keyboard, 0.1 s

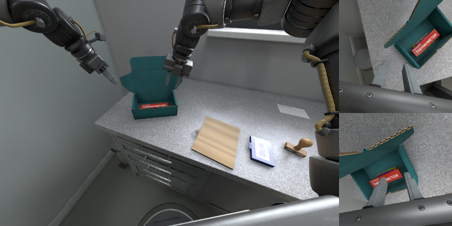R 12 274 480, -24 96 13, 96 25 -12, 38. L -250 241 460, 32 91 27, 69 -2 -72, 30. Base. Head -8 44. Camera 424, 0 70 72, 100 0 0

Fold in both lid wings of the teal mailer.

R> d8 r4 w3 i3 q8 x4
